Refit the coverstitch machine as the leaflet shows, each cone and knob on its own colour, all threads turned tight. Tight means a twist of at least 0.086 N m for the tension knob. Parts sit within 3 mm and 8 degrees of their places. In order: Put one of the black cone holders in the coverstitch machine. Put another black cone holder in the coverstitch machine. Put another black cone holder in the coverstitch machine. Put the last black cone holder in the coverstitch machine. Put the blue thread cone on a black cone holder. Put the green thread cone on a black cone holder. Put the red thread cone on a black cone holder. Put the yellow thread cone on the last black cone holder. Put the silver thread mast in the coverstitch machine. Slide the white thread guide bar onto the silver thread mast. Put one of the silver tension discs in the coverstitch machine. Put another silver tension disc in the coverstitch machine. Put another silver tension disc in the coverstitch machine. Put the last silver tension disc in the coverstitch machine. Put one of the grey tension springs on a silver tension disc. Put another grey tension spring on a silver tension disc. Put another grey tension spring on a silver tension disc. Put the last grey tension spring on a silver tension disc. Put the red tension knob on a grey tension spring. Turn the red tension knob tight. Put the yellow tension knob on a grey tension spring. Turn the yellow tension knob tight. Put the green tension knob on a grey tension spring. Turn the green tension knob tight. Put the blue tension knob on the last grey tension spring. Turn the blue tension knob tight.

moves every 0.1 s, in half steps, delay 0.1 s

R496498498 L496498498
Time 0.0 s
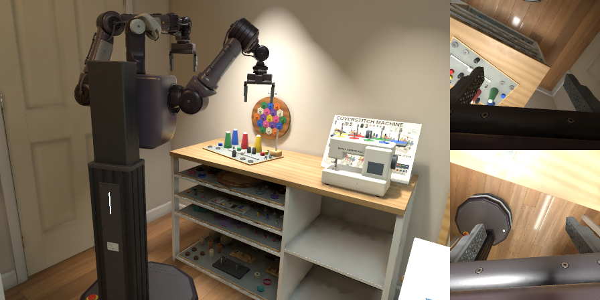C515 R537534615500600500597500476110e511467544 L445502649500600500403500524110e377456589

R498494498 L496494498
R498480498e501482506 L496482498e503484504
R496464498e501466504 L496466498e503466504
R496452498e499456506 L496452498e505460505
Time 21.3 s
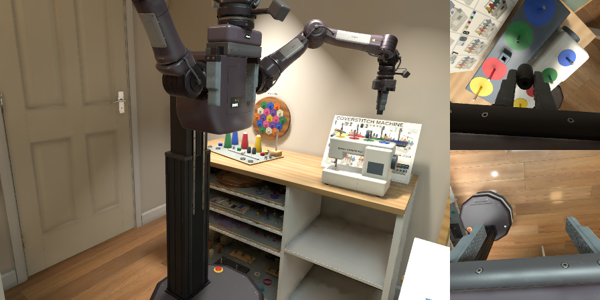C515 R501513397500600500441500419110e444446447 L667536587500600500495500400023e588459593

L508506501
L520516504500502500500
L529522512
L532524516
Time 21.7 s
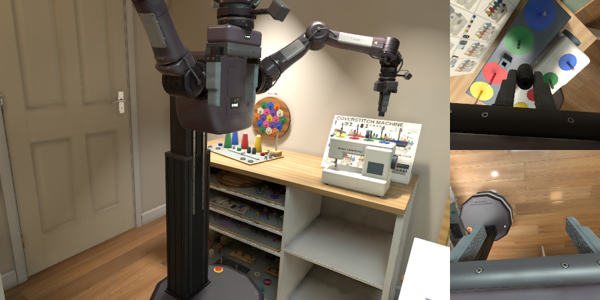C515 R501513397500600500441500419110e444446447 L671539588499600500494500400023e591463590

L525520513
L513512512500500498500
L503502506
hold
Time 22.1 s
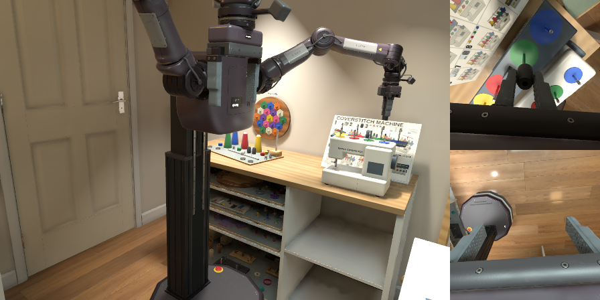C515 R501513397500600500441500419110e444446447 L676542590500600500494500400023e594467588

hold
hold
hold
hold
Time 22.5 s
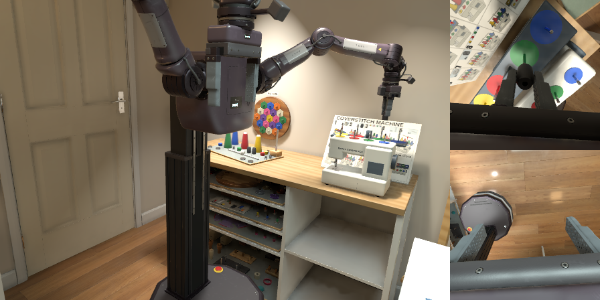C515 R501513397500600500441500419110e444446447 L676542590500600500494500400023e594467588

L496512501
L494524501
L492528501
L492524501
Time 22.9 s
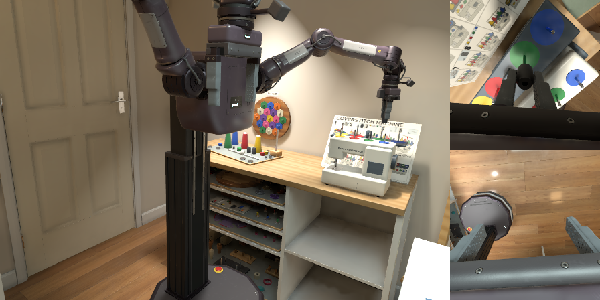C515 R501513397500600500441500419110e444446447 L675547590500600500494500400023e594468590

L496514501
hold
hold
hold
hold
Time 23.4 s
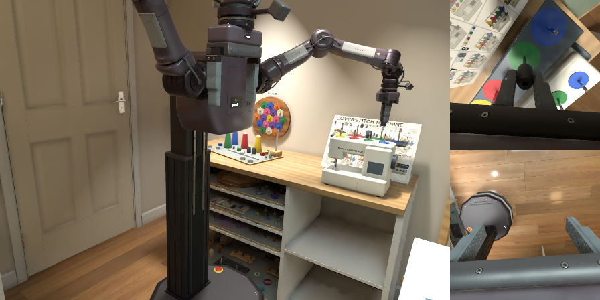C515 R501513397500600500441500419110e444446447 L675549590500600500494500400023e595468591

L496498501
L494502503
L496504503
L496506501
L496508500
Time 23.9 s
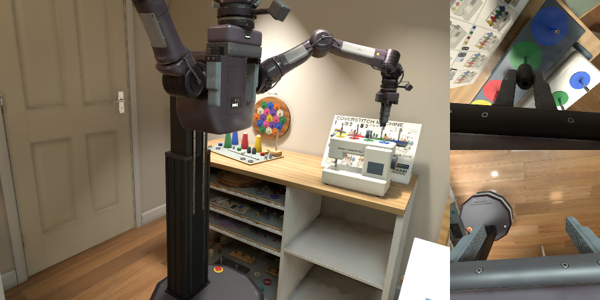C515 R501513397500600500441500419110e444446447 L674550590500600500494500400023e594469592

L498510500
hold
hold
L496498500
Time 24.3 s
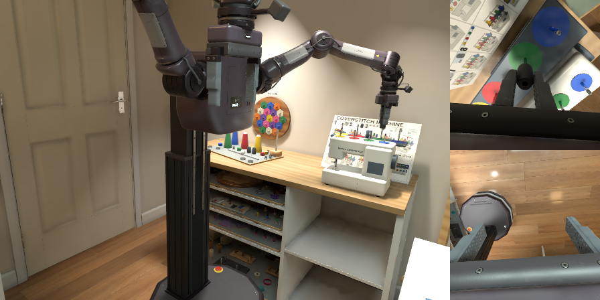C515 R501513397500600500441500419110e444446447 L675551590500600500494500400023e595469592

hold
L496500500
L498512502
L498526502
L496534500
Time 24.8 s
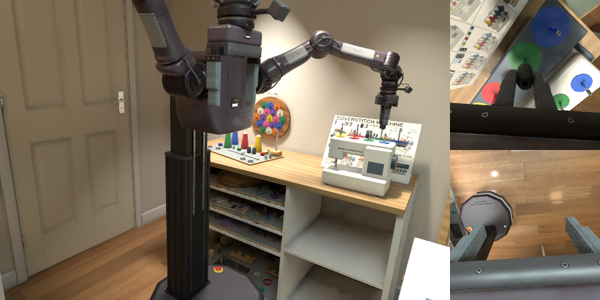C515 R501513397500600500441500419110e444446447 L675554590500600500494500400023e595470593

L496538500
L498534502
L498528502
L496518500
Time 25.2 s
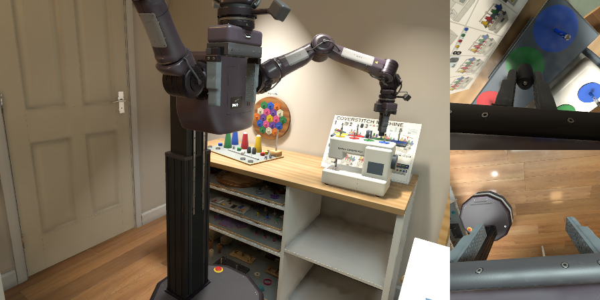C515 R501513397500600500441500419110e444446447 L675562590500600500494500400022e597474594

L496512500
hold
L498500502
hold
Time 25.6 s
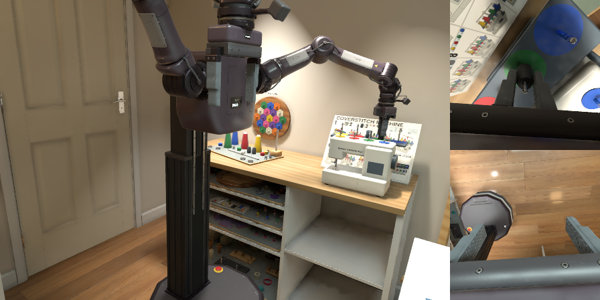C515 R501513397500600500441500419110e444446447 L675564590500600500494500400022e597474595

hold
L496498500500500500513
hold
hold
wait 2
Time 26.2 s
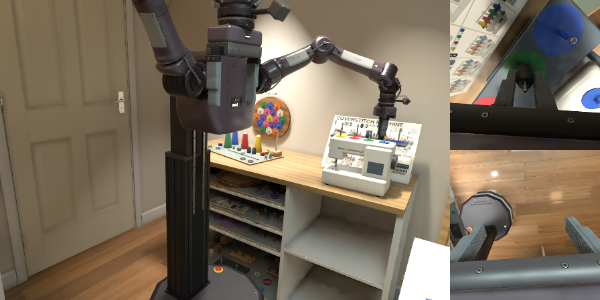C515 R501513397500600500441500419110e444446447 L675564590500600500494500400035e597474595

hold
L498494500
L498478500
L496456501
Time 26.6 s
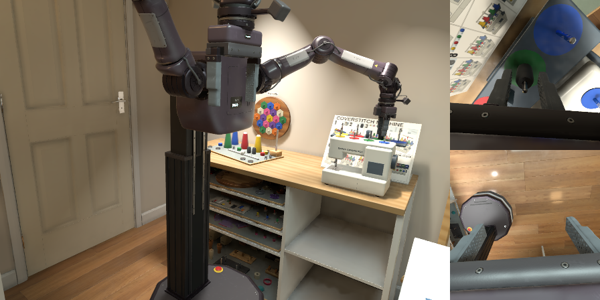C515 R501513397500600500441500419110e444446447 L675561590500600500494500400035e597474594

L493434505
L486424512
L472438531
L455464551
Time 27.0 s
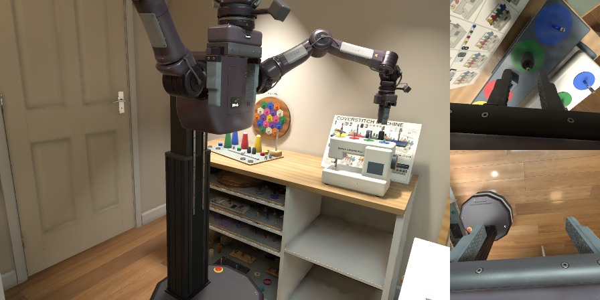C515 R501513397500600500441500419110e444446447 L671548595500600500494500400035e592466595

L441486569e464480566
L432498580
L429504584
L429504584
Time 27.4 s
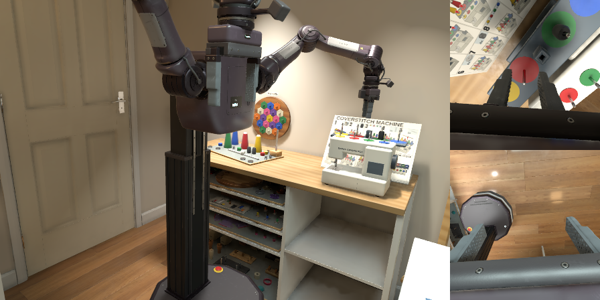C515 R501513397500600500441500419110e444446447 L658547610500600500494500400035e581462612

L429504582
L430504580
L428506580
L427508582
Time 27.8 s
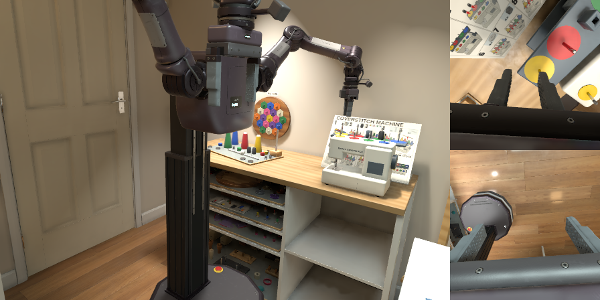C515 R501513397500600500441500419110e444446447 L641549631500600500494500400035e568461626

L429510582
L429512582
L429514582
L432514580
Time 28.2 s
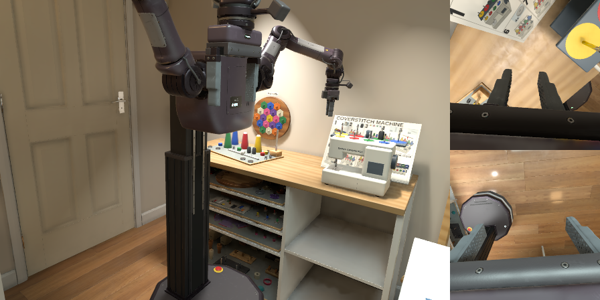C515 R501513397500600500441500419110e444446447 L625553649500600500494500400035e555460633

L432516580
L432518580
L430520580
L430522578
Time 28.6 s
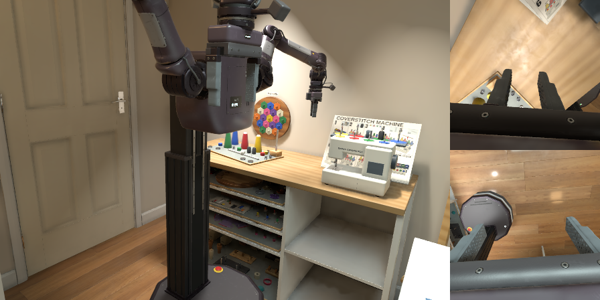C515 R501513397500600500441500419110e445446447 L610557667500600500494500400035e546460636

L427524571
L419528564
L411530553
L406528543
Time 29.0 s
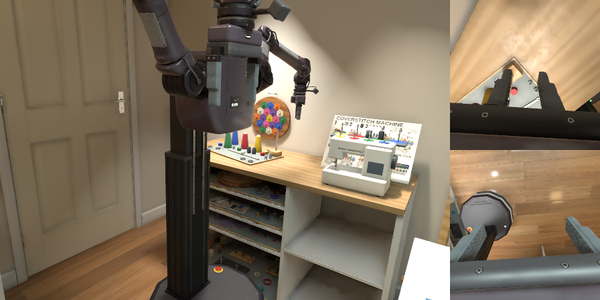C515 R501513397500600500441500419110e445446447 L595563679500600500494500400035e537461638

L403530534
L403532532e449508506
L403534530
L403536532e479494493
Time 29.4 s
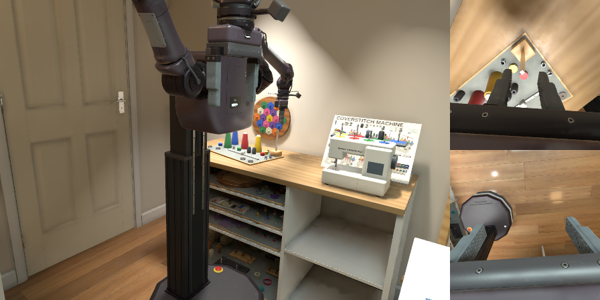C515 R501513397500600500441500419110e445446447 L573571687500600500494500400035e526462639

L405536532e501484488
L405536532e505492495
L405540530e506502501
L407546531e511512509
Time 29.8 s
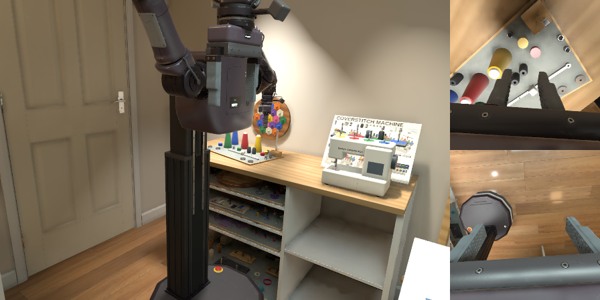C515 R501513397500600500441500419110e445446447 L550581694500600500494500400035e527461638

L420560528e503530523
L435572522500502500500e490548531
L456576515
L475570509
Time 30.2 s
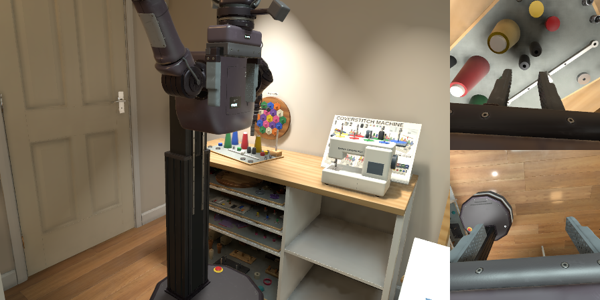C515 R501513397500600500441500419110e445446447 L537597699500600499493499400035e526470644

L488552502
L496532500
L498514500
hold
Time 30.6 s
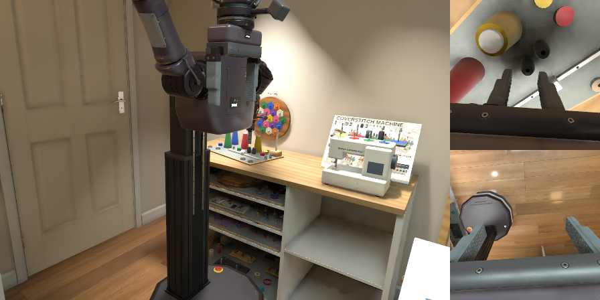C515 R501513397500600500441500419110e445446447 L537603699500600500493500400035e526476647

hold
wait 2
L500500498
hold
hold
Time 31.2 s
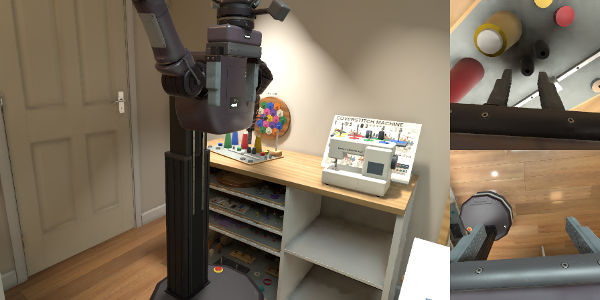C515 R501513397500600500441500419110e445446447 L537603699500600500493500400035e526476647

hold
L498510498
L497524496
L497530496
L496528498
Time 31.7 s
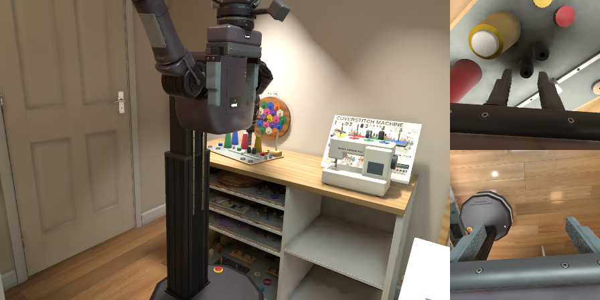C515 R501513397500600500441500419110e445446447 L536607698500600500493500400035e526479648

L498524498
L498520498
L500514498
L498510500
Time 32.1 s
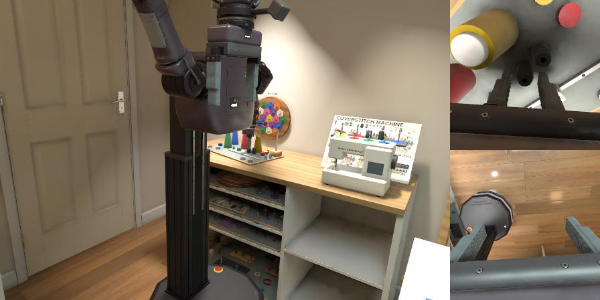C515 R501513397500600500441500419110e445446447 L536612698500600500493500400035e526482649

hold
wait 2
L500498500500500500496
hold
hold
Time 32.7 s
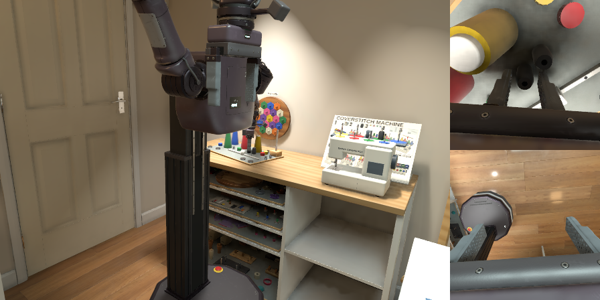C515 R501513397500600500441500419110e445446447 L536613698500600500493500400035e527483650

L498500500
L498500500502500500496
hold
L498498498500500500496
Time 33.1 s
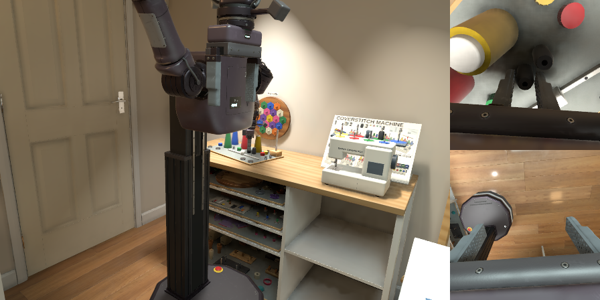C515 R501513397500600500441500419110e445446447 L536613698500600500493500400027e527483650

hold
L498500500500500498496
hold
L498498500500500500496
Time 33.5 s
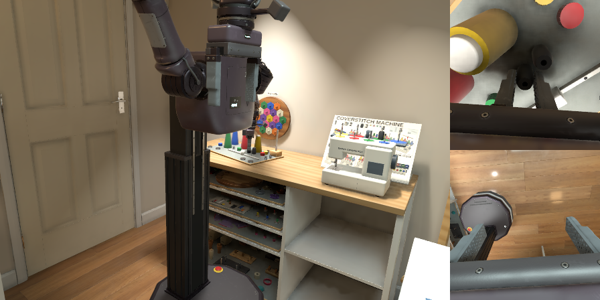C515 R501513397500600500441500419110e445446447 L536613698500600500493500400023e526483650

hold
L500490500500500500505
L500472500
L503446494
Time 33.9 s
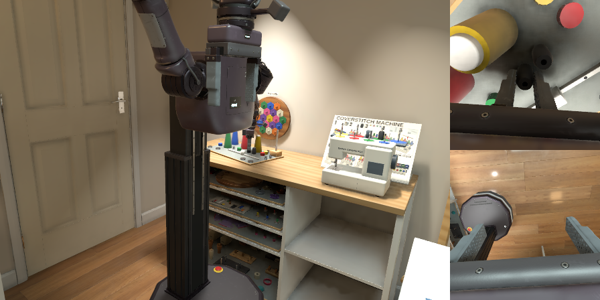C515 R501513397500600500441500419110e445446447 L537612698500600500493500400023e526481649

L512422487
L530418473e498434468
L550430458e514436466
L565450448e547444466
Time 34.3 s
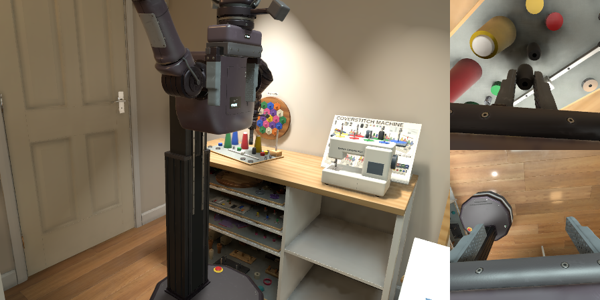C515 R500513397500600500441500419110e445446447 L543594692500600501493501400023e528466642

L576470441e566454468
L578482437e560466469
L578484437
L577482435
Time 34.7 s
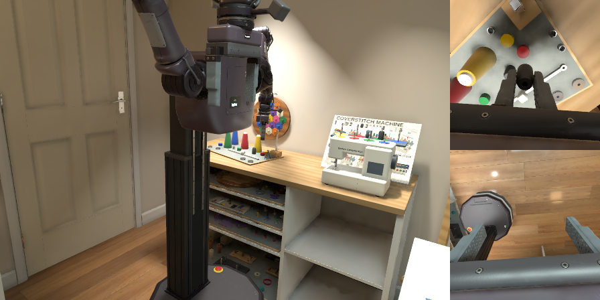C515 R501513397500600500441500419110e445446447 L561589679500600501493501400023e540458635

L576478437
L576474439
L576470439
L574468439
